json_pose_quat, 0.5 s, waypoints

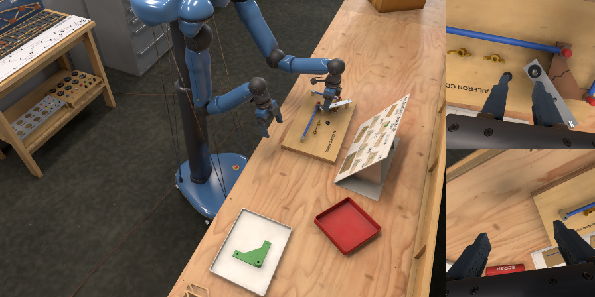R 412 -216 168, 35 0 -94, 28 95 10, 94. L 601 78 119, 1 -1 -100, 6 100 0, 37. Base. Camera 689 -1324 1286, -29 61 -74, 92 39 -3
{"right": {"position": [0.412, -0.216, 0.168], "rotation": [0.178, 0.149, 0.972, 0.027], "gripper": 0.094}, "left": {"position": [0.601, 0.078, 0.119], "rotation": [0.003, 0.028, 1.000, -0.002], "gripper": 0.037}, "base": [0.000, 0.000, 0.000]}

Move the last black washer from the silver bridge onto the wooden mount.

{"right": {"position": [0.412, -0.215, 0.169], "rotation": [0.174, 0.144, 0.974, 0.025]}, "left": {"position": [0.585, 0.098, 0.114], "rotation": [0.000, 0.029, 1.000, -0.002]}}
